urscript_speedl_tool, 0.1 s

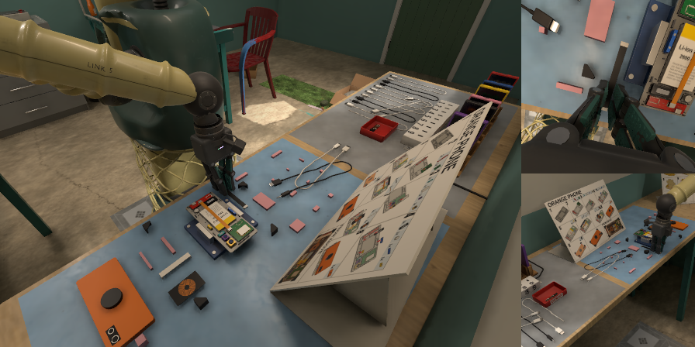R -101 459 473, 9 99 -9, -72 0 -70, 11. Base. Camera 480, -1 67 74, 100 1 0

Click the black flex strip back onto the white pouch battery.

speedl(in_tool([0.004, 0.000, -0.030, 0.00, 0.00, 0.00]), a=5)
rq_move(255)
set_base([0.000, 0.000, 0.00])
